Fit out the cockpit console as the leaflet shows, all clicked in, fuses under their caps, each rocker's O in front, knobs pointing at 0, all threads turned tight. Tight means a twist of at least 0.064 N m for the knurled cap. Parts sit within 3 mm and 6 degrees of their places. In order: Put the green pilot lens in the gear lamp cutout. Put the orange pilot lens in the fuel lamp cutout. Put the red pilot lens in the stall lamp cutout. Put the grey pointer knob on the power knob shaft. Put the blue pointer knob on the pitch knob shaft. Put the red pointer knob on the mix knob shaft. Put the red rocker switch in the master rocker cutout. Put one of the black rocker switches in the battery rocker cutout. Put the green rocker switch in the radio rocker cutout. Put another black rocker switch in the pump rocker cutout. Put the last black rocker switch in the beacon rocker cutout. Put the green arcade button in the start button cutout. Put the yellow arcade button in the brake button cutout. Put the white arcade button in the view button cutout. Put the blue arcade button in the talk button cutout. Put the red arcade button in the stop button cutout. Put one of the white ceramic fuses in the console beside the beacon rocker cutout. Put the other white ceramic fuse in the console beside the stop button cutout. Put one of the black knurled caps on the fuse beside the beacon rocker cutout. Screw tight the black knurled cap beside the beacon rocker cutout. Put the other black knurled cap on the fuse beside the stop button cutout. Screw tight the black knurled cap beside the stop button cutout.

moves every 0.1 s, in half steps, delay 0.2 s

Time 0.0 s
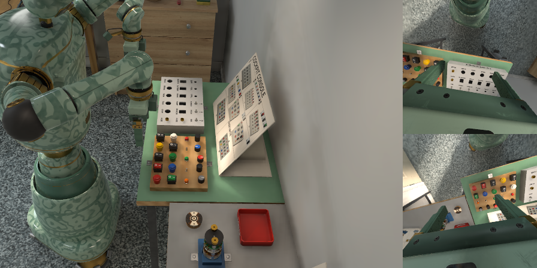C543 R465679447500600501502499600110e410633401 L446689541500600499502501600110e443628614

hold
B500497498
B501489493
R498500498 B503477486
B504466479
L500498492 B505457473
L498498496 B505450468
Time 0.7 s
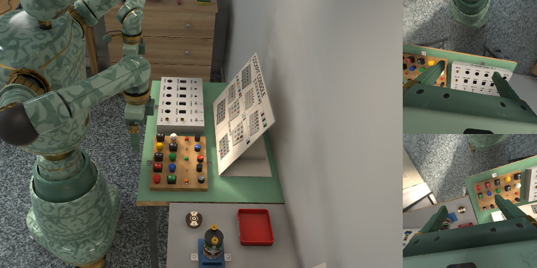C543 R464679439500600500505500600110e408633396 L447690534500600499504501600110e446628608

B505445465
B505443464
B506444465
B505447467
B505453470
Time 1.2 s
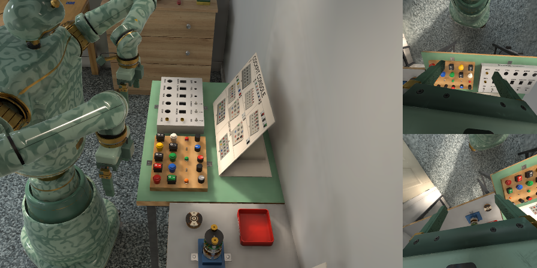C543 R454679399501600501517499599110e394633365 L448689495500600500516501599110e456628572

B504461475
B503470481
B502481488
hold
hold
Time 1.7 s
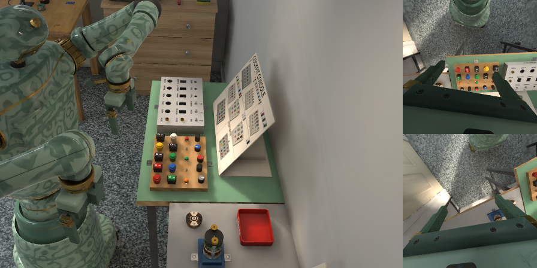C543 R443679369501600501526499597110e379633339 L446689466500600500525500597110e461628539

hold
hold
hold
L514492503500498500460
L537486512502496500460
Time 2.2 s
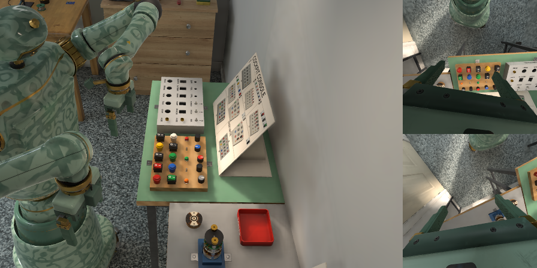C543 R443679369501600501526499597110e378633337 L446689465500600500526501597110e462628536

L565488519502494500460
L587494524500494500460
L599500527500492500460
L602502529500490498489
L593504525500488498500
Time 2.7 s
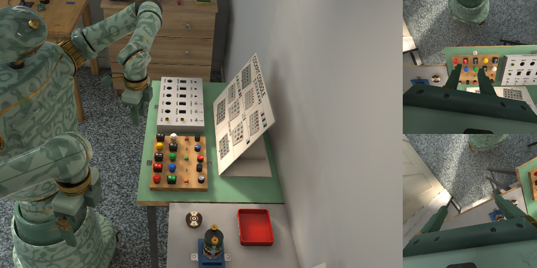C543 R443679369501600501526499597110e378633337 L461687469499600500522500598028e462630541

L585512524500490498500
L577526522502490498500
L571540521502490498500
L561556515500490498500
L551568514500490498500
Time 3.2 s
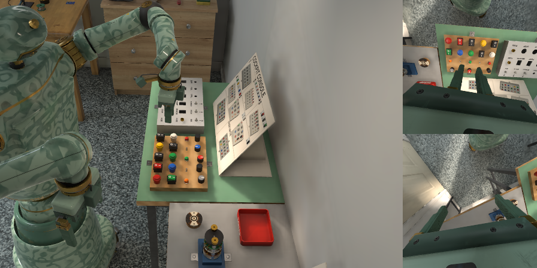C543 R443679369501600501526499597110e378633337 L484691475500600500512500599027e464636544

L539582512500490498500
L530592509500490500500
L522600505500490500500
L514600503500490498500e512564497
L506590502500492498500
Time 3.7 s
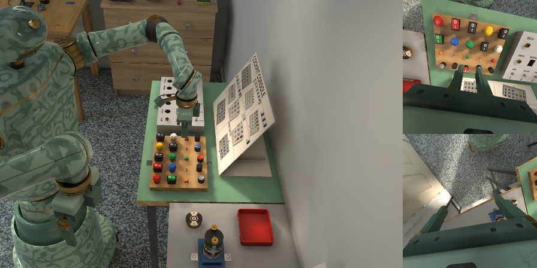C543 R443679369501600501526499597110e378633337 L496711477499600500503500600027e468648544

L502572502498494498500
L500548500
L498530500
L498514500
hold
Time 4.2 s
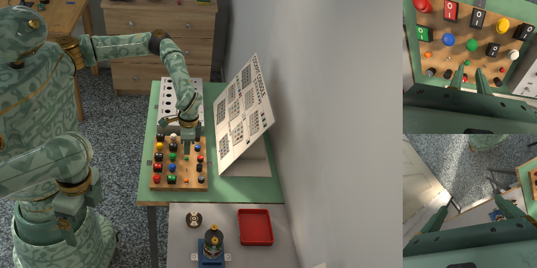C543 R443679369501600501526499597110e378633337 L498730478500600500498500600027e470661544

L500500500
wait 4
L498498500
hold
hold
L498498502
hold
hold
L500516494
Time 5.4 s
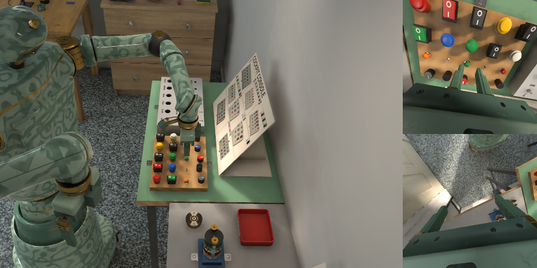C543 R443679369501600501526499597110e378633337 L497732478500600500498500600027e470662544

L501534488
L500540490502500500500
L500532496
L500518500
L498508500
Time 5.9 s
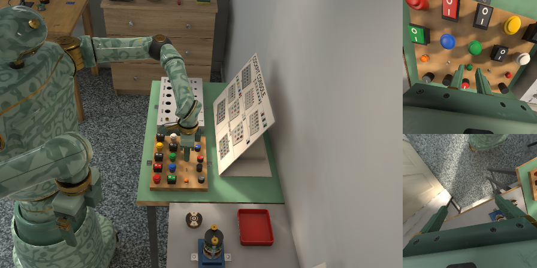C543 R443679369501600501526499597110e378633337 L497737476500600500498500600027e470665541

hold
hold
hold
L500498502500500500473
hold
hold
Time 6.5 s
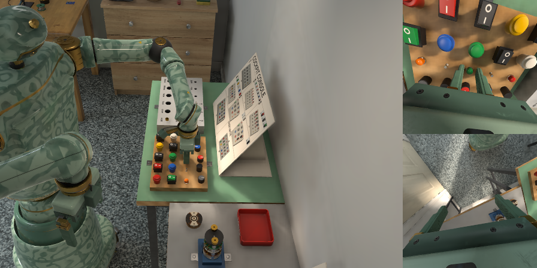C543 R443679369501600501526499597110e378633337 L497740476500600500498500600027e470667541

hold
L498488500
L498466500
L500446506
L501434520
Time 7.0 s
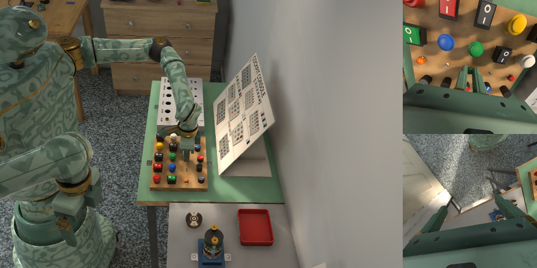C543 R443679369501600501526499597110e378633337 L497738476500600500498500600013e470666541

L500440544
L502456572
L503474596
L503488610
L501498612
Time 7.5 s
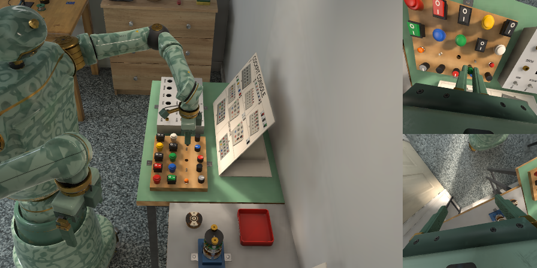C543 R443679369501600501526499597110e378633337 L498725487500600500498500600013e468659550

L501500612500500502500
L501500612
L504498614
L504498614
L503500612
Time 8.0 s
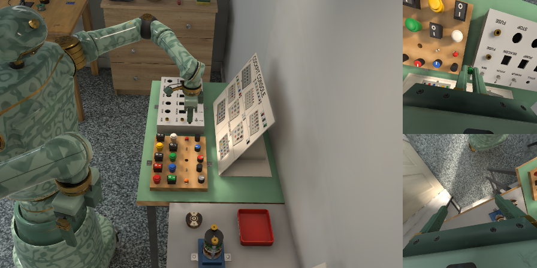C543 R443679369501600501526499597110e378633337 L500724516500600500498500600013e456660571

L501500612
L502500614
L501498612
L503498612
L503498612
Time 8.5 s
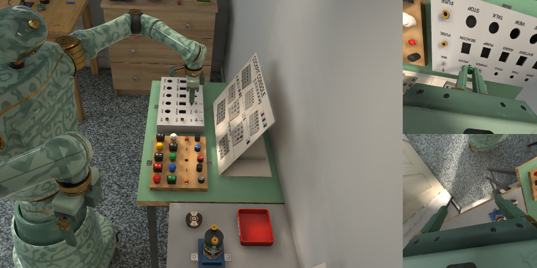C543 R443679369501600501526499597110e378633337 L501724546500600500498500600013e442663586

L503500612
L503500612
L503498612
L501500604
L500502588
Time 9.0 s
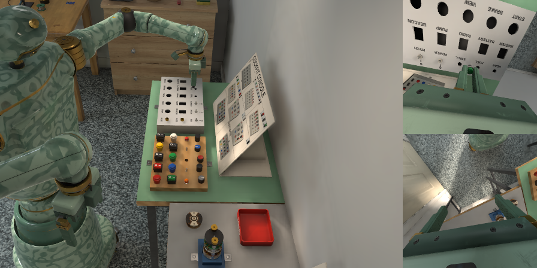C543 R443679369501600501526499597110e378633337 L503724575500600500498500600013e433664592

L501508564
L502514534
L501514512
L500508504
hold
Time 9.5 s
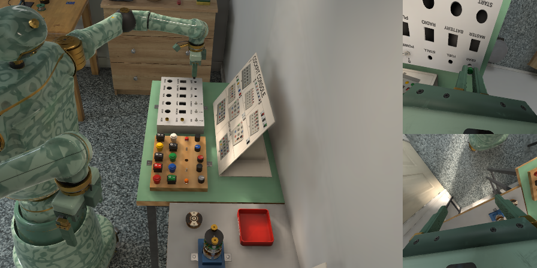C543 R443679369501600501526499597110e378633337 L504726592500600500498500600013e431665593

hold
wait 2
L506500498
L510502498
L510504498
L504506500
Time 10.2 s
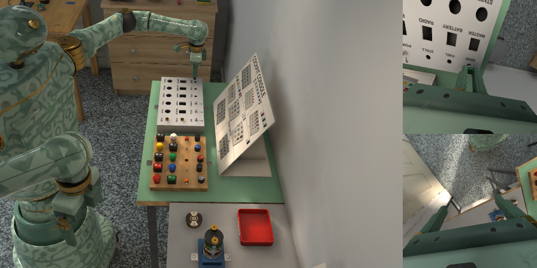C543 R443679369501600501526499597110e378633337 L504727592500600500498500600013e431666593

L498514500
L498524500
L498530500
L500530500
L500524500
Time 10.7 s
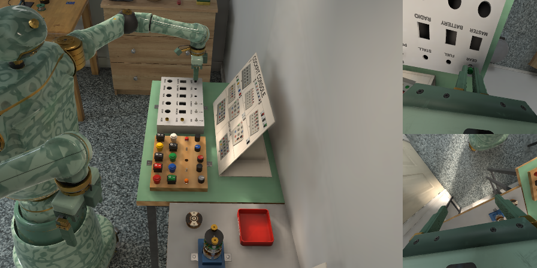C543 R443679369501600501526499597110e378633337 L505731592500600501498499600013e433666592

L500516500
L500520500
L500522500498500502500
L500518500
L500510500e502494500
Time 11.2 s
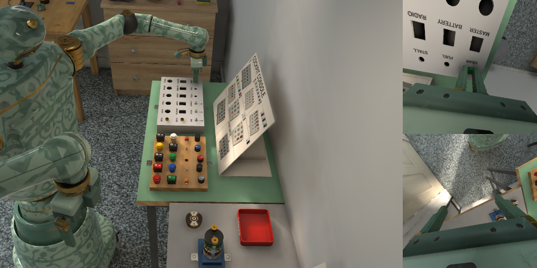C543 R442679369501600501526499597110e378633337 L505734592501600501497499600013e433667592

L500504500
L500496500
hold
L500496500500500500500
hold
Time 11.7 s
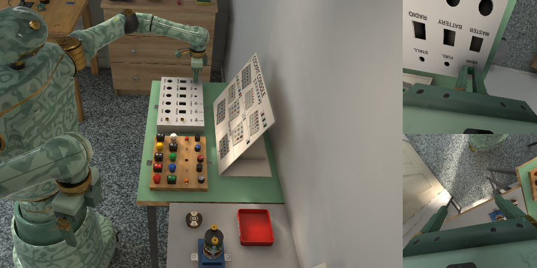C543 R443679369500600501526499597110e378634337 L505733592500600500498500600013e434666591

hold
L500490500
L500482498
L500478498
L500478500
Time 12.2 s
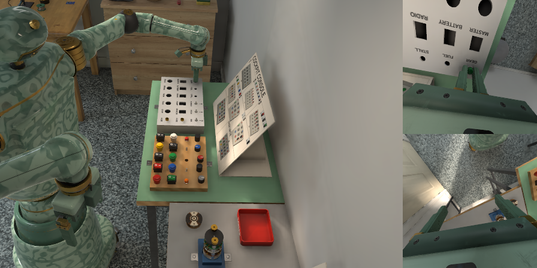C543 R443679369501600501526499597110e378633337 L505732592500600500498500600013e434666591

L498482500
L498488500
hold
L500496500
hold
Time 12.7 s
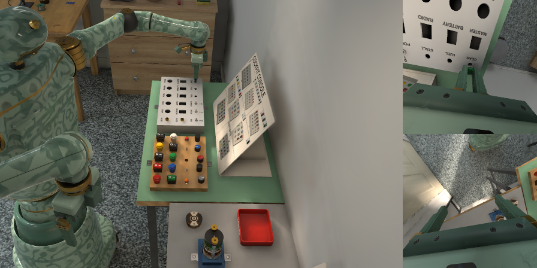C543 R443679369501600501526499597110e378633337 L505728592500600500498500600013e433665592

hold
hold
L498504500
L498508500
L500516502
L500522502
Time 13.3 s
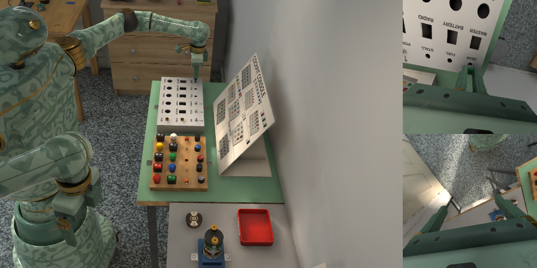C543 R443679369501600501526499597110e378633337 L505728592500600500498500600013e433665592

L498526500
L498524500
L500514500
hold
hold
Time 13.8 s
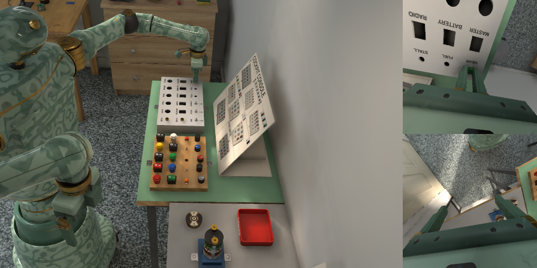C543 R443679369501600501526499597110e378633337 L505734592500600500498500600013e434666591

hold
L500512500
L500518500
L498524500
L498528500
L498520500
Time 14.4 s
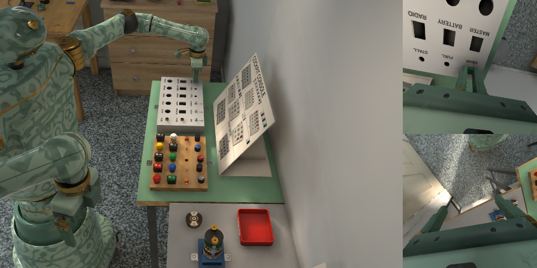C543 R442679369501600501526499597110e378633337 L505734592501600500497500600013e434666591

L500512500
L500502500
L500494500
hold
hold
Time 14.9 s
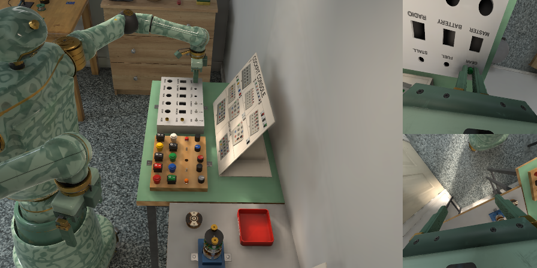C543 R443679369501600501526499597110e378634337 L505734592500600500498500600013e434667591

hold
hold
L500492500500500500514
hold
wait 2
L500492500
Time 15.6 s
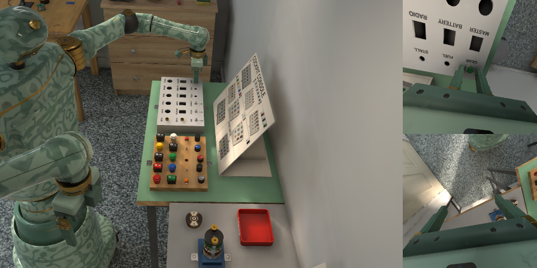C543 R443679369501600501526499597110e378633337 L505733592500600500498500600027e434666592

L500474498
L499466480
L498474452
L496486422
L497494402
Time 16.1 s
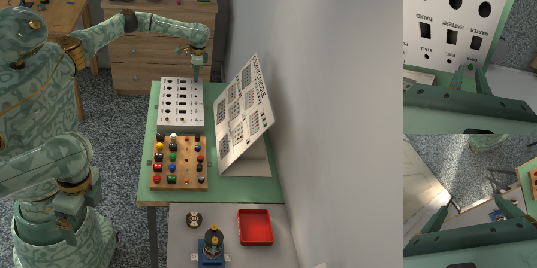C543 R443679369501600501526499597110e378633337 L505729591500600500497500600027e433666592

L497498392
L495500388
L495500388e531490480
L497500388
L497498388
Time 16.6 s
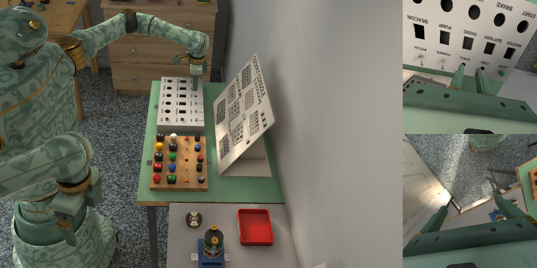C543 R443679369501600501526499597110e378633337 L504727566500600501498499600027e436665590

L495500388
L497500390
L497500390
L497500390500500498500
L495498390e549486446
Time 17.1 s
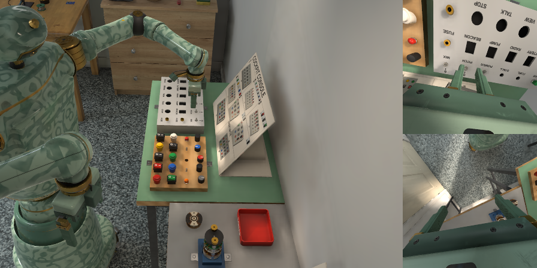C543 R443679369500600501526499597110e378633337 L503727537500600500497500600027e446663582

L495498390
L497498388
L497500388
L497498390
L497498390
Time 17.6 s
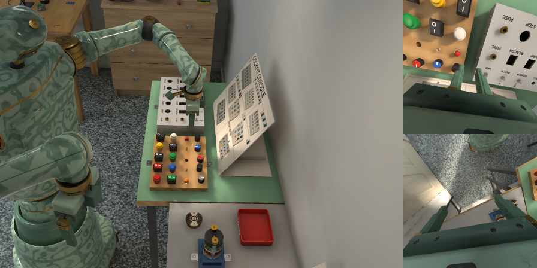C543 R443679369501600501526499597110e378633337 L501727509500600501497499600027e459660567

L497498390
L495498388
L495498390
L495500390
L497502390
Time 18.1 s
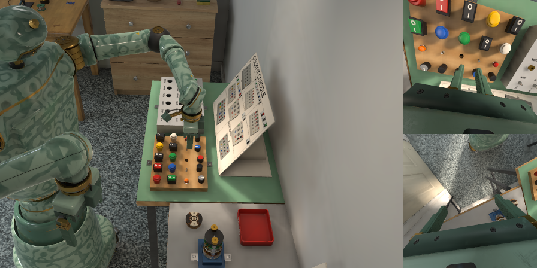C543 R443679369501600501526499597110e378633337 L500727480499600501497499600027e469659544

L497508400
L496520420
L497528448498500498500
L499528476
L502518496
